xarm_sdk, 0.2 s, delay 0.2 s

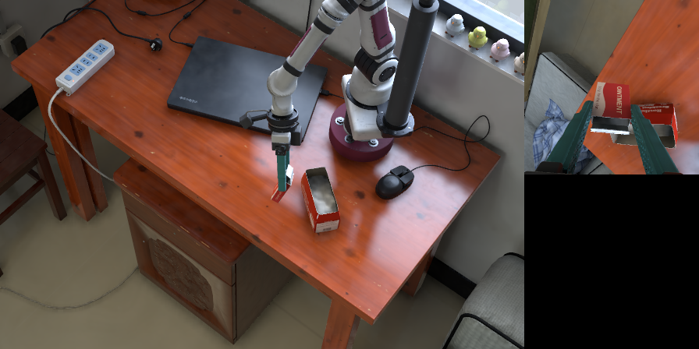R 238 214 157, -1 41 -91, -27 -88 -39, 49. Camera 439 1231 1744, -8 -54 -84, -99 11 2
arm.set_servo_cartesian([238.2, 213.8, 157.1, -156.9, 6.6, -14.1])
arm.set_gripper_position(519)

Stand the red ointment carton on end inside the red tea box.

arm.set_servo_cartesian([176.0, 207.3, 163.2, -171.0, 25.1, 1.7])
arm.set_gripper_position(482)
